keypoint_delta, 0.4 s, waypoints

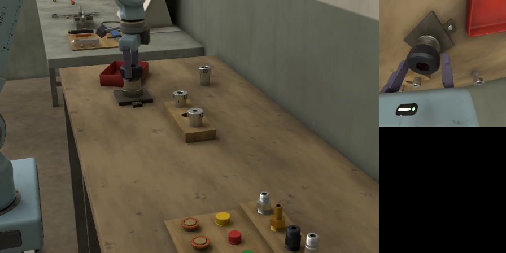R -150 406 1434, 0 100 -1, 12 1 99, 72. Camera 489, 0 38 93, 100 1 0

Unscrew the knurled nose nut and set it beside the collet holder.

R525500481430501548569499455
